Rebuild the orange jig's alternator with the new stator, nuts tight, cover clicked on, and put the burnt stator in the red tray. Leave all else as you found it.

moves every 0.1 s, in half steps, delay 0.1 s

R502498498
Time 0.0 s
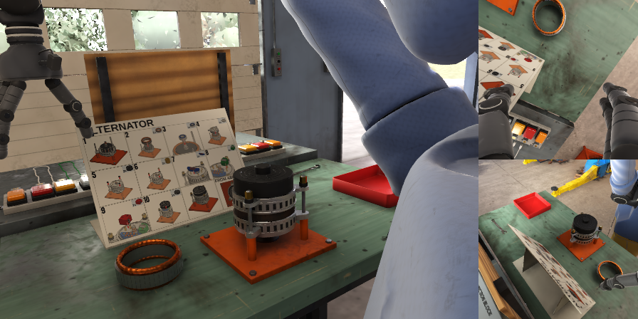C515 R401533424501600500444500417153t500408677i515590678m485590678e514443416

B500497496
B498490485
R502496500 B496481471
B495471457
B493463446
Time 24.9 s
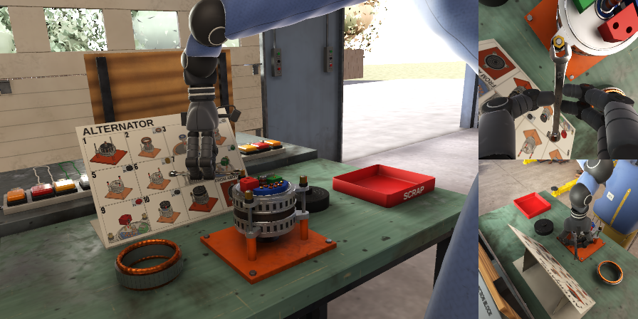C515 R477565447499600494486494401008t500484657i515515659m485514659e590457450

R507498507500516500500e507504507
R504496499500510500500
R504496497
R506498499
R508498499
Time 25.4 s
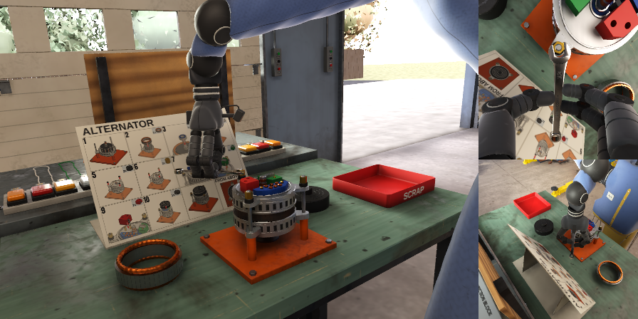C515 R479565449498600494473494404008t500484657i515514659m485514659e592458452

hold
Rt500510496i500490495m500490494
hold
hold
R498498490500488500500
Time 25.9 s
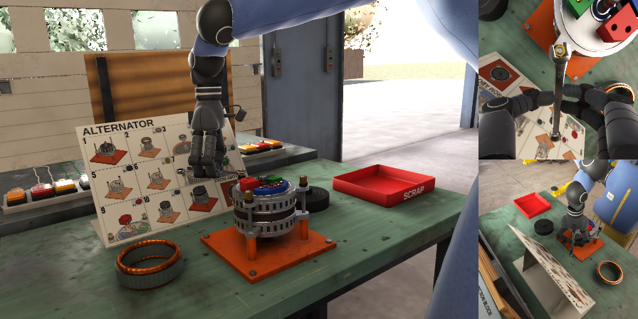C515 R480565449498600494473494404008t500484658i515514659m485514659e593458452

R497498480500474500500
R497498470502458498500
R498498464502448500500
R501498459500444500500e489478471
R505496459500442500500
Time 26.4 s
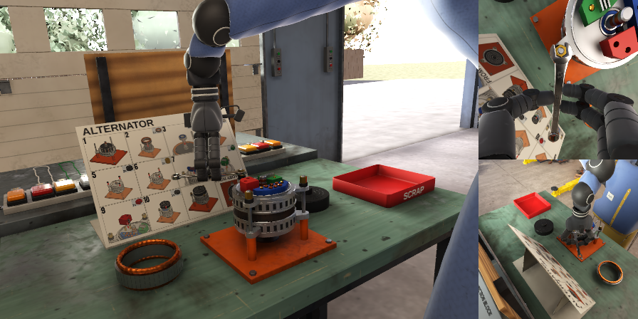C515 R480565444500600495506495400008t500483658i515514659m485513659e591455448

R507496460500442500500
R510498464500444500500
R511498472500454500500
R508500478500466500500
R504498487498482500500
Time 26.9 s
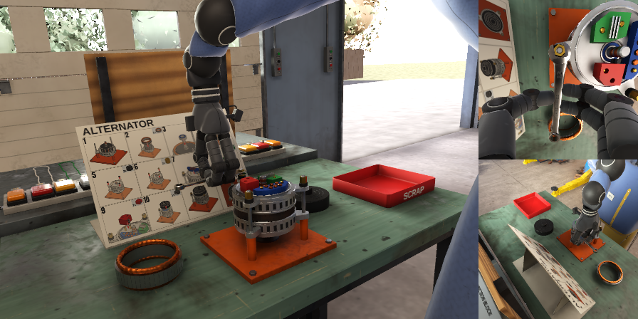C515 R483565436503600496549495413008t500483658i515514659m485513659e591448441

hold
R500498498
hold
hold
R498498500502506500500
R494498503502512500500
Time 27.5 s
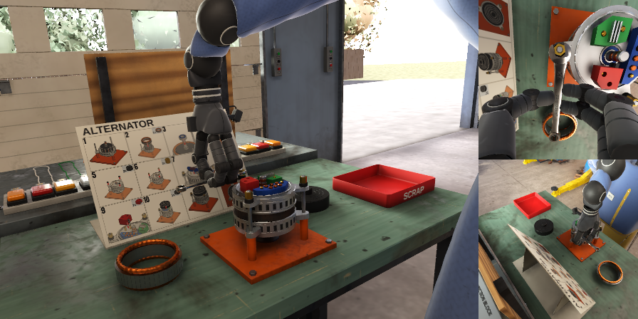C515 R483565435503600495556494417008t500483658i515514659m485513659e591448440

R492498499
R491496493e491502495
R492496489e491500493
R492496489e491500497
Re494502501
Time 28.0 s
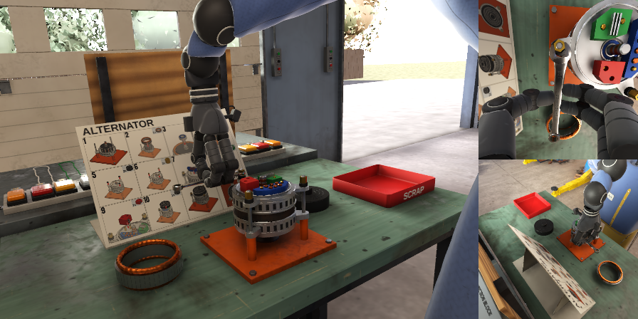C515 R482565434503600495551495414008t500483658i515514659m485513659e590448439

hold
hold
hold
R497498494
R492498491
R490498488
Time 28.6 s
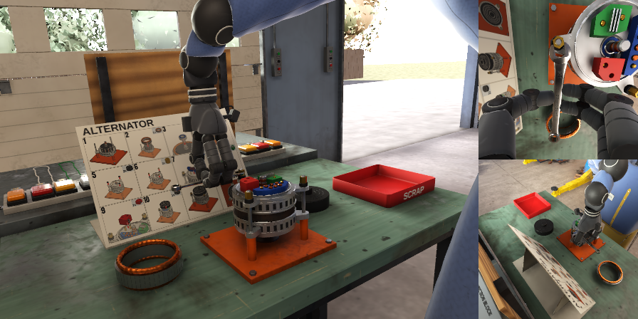C515 R481565434503600495551495414008t500483658i515514659m485513659e589448439

R490498488t500511494m500491496
R492494489
R494488491
R498474490
R502464487500498500500
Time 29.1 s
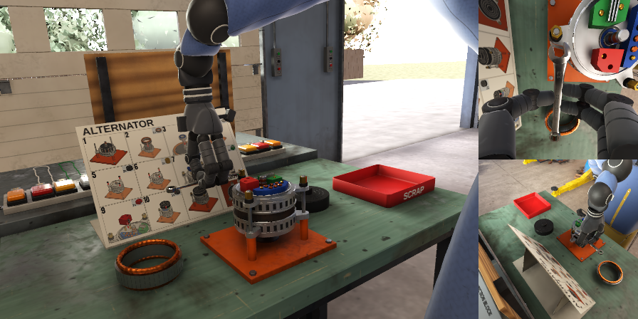C515 R479564431503600495551494414008t500483658i515514659m485514659e587448438

R507468472500490500500
R512478451500482500500e508482478
R520488428500474500500e510480476
R527492408500468498500e512480476
R530494400500466500500e510480476
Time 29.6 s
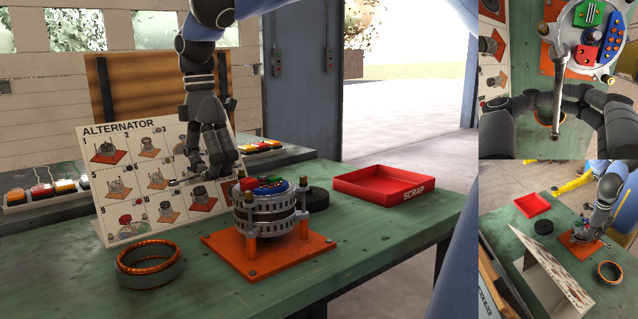C515 R481558424503600496559495419008t500483658i515514659m485514659e590443433

R527496398500464500500e508482476
R529498396498464498500e504484477
R530500400498464498500
R525502421498472498500
R517502444498480500500
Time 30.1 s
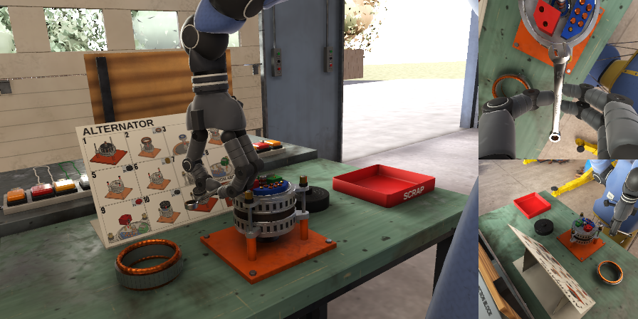C515 R489558398505600497582495442008t500483658i515514659m485514659e593437425

R507500470498490500500
hold
hold
hold
R495514497500502498500
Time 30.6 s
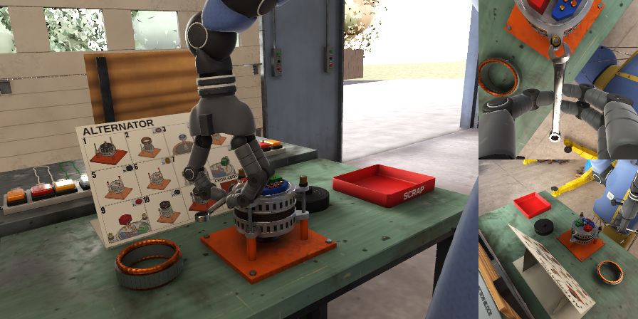C515 R492558388505600497588494453008t500483658i515514659m485514659e593437424

R493530497500506498500
R496534499
R500526502
R503512504500500502500
R501502504e504498501
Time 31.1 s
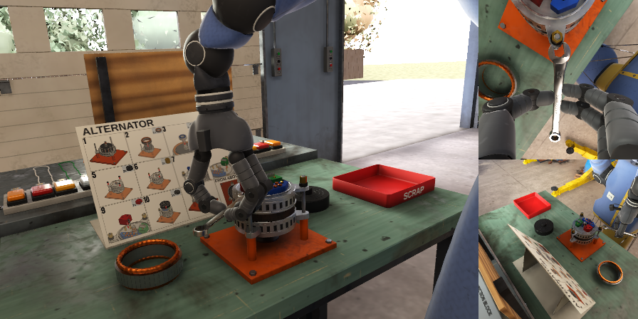C515 R492565389506600497587493451008t500483658i515514659m485514659e589440427

R495498507500508500500
R487498508500516500500
R484500511500522500500
R486500515502526500500
R491498516502524500500
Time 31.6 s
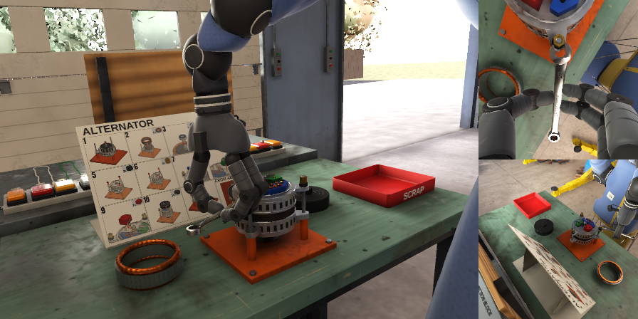C515 R490565391505600496582494442008t500483658i515514659m485513659e588441429

R494498515500518500500
R499498508500512500500
R502498502500508500500
R502498502
R501498506
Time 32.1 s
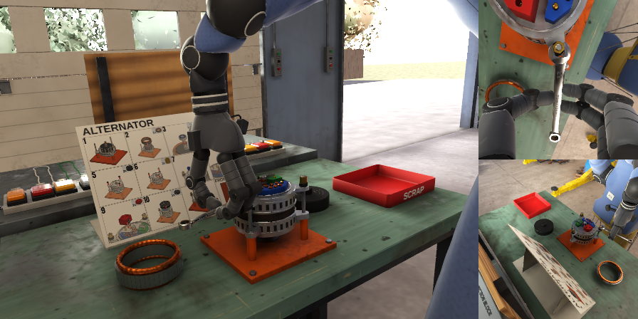C515 R489565394504600496572494431008t500483658i515514659m485514659e588443431

hold
hold
hold
R505498493500486500500
R512498488500472500500
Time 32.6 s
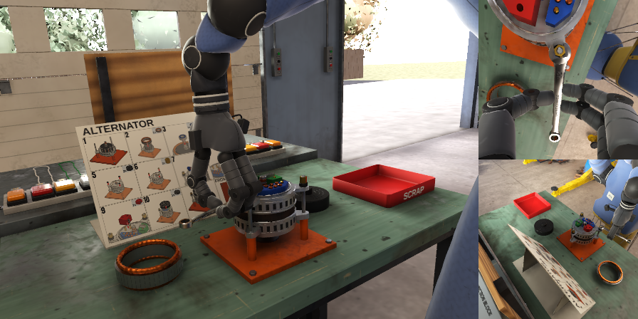C515 R489565395504600496571494430008t500483658i515514659m485514660e589443432

R521498482502458500500e514480477
R529498479502448500500e518476473
R533496480500444500500e522478476
R534496486500442500500e525478481
R535498490500442500500e525480481
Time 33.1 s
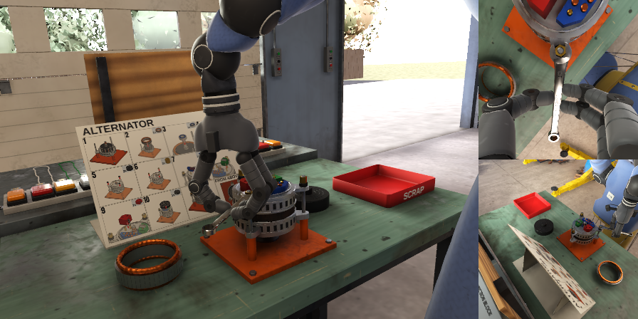C515 R495565392505600498592494462008t500483658i515514659m485513659e593438426

R533498492500444500500e527480481
R528498495500454500500e524486484
R520498499500466498500e516490489
R510498498500482498500
hold
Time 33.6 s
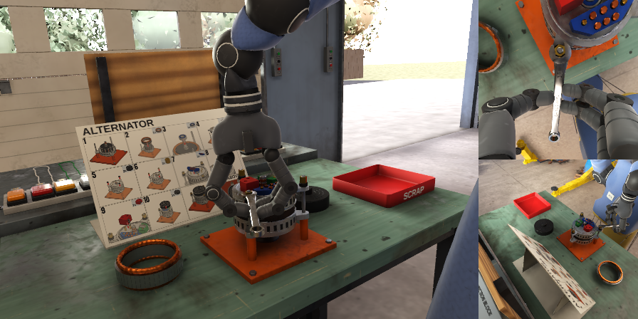C515 R503565391506600501600494507008t500483658i515514659m485513659e599433421

hold
hold
R495498497500506500500
R493498495500512500500
R495498493
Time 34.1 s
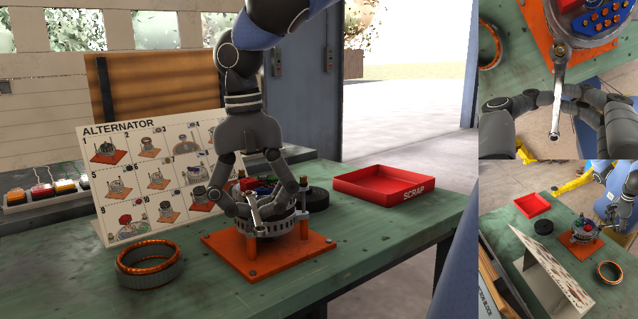C515 R503565391506600500600494507008t500483658i515514659m485513659e599433421

R500498490
R502498487
R502498487
hold
hold
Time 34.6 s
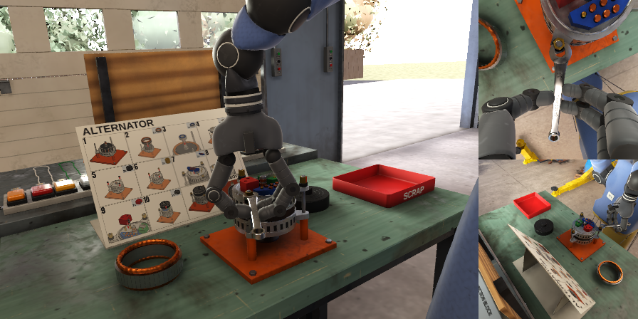C515 R503565389506600500600494504008t500483658i515514659m485513659e599434422

hold
R501498492
R502498487
R504498485
R504498485
R502494486
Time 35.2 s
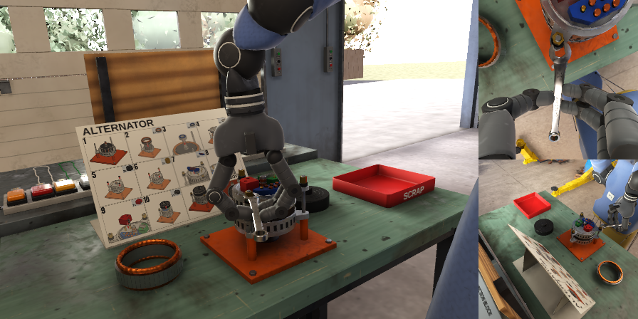C515 R503565387506600500600494504008t500483658i515514659m485513659e599433421

R502488489
R503474495
R508464501500498500500
R522468510500492500500e539484491
R538480522500484500500
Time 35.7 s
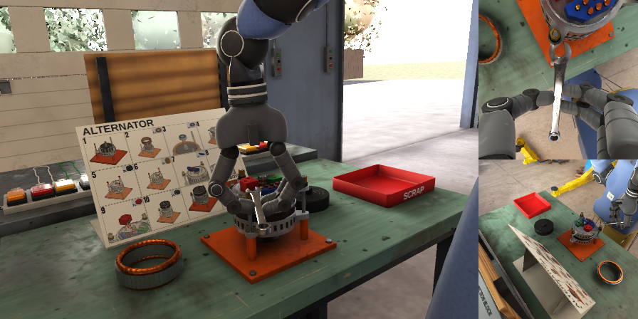C515 R505561386506600500600494505008t500483658i515514659m485513659e602432420

R559490537500478500500
R576496544500472500500
R588496550502468500500e593490509
R590494552502468498500e593502525
R590494550502468498500e591516543
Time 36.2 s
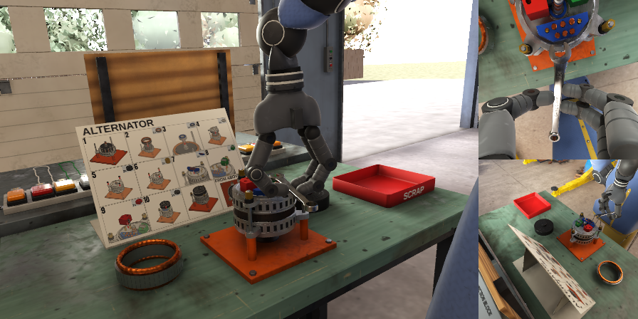C515 R522558396505600501596495526008t500483658i515514659m485513659e622429422

R584498551502470498500e586518538
R568500541502474498500e569520535
R545500525502482498500e543524539
R522500512502490498500e517516528
hold
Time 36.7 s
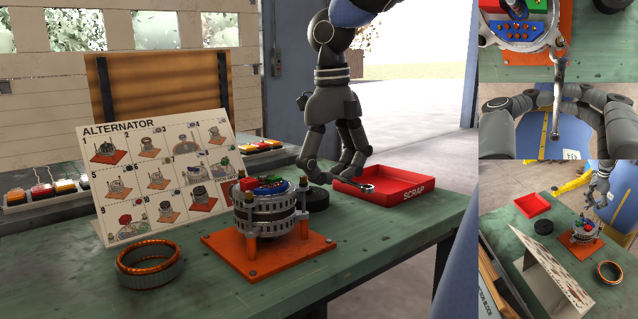C515 R541558407504600502587495548008t500483658i515514659m485513659e642435433

hold
hold
R499512496
R502528498500498500500
R500532498
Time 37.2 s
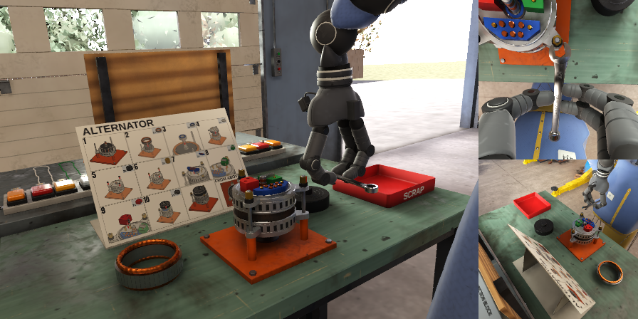C515 R543558408505600503586494551008t500483658i515514659m485513659e642435435

R498524498
R496512501
R494504503
R489500498500508500500
R485498493500516500500
